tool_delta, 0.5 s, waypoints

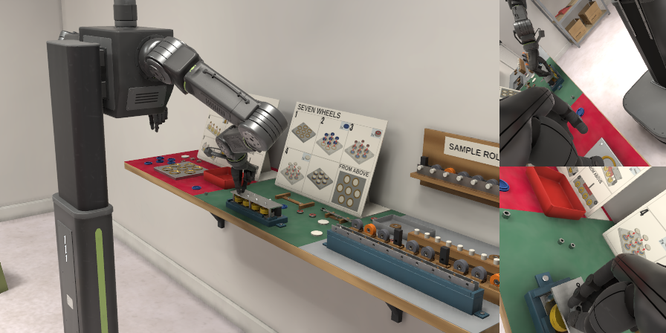R -27 574 1815, -1 100 -2, 40 2 92, 1, tips 12 31 104, 20 44 106, 5 46 105, -9 35 47, -18 35 43. L -345 459 2191, 0 100 0, -47 0 88, 18, tips 13 -18 104, 13 -61 106, 6 -37 62, -8 -34 55, -18 -33 50. Base. Camera 640, 0 27 96, 100 -1 0

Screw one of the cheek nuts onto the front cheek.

R499501499497500555499t503509497i499494498m500495498r500500500l500500500 L499500500500500500499t500500500i500500500m500500500r500500499l500500500 B500500500
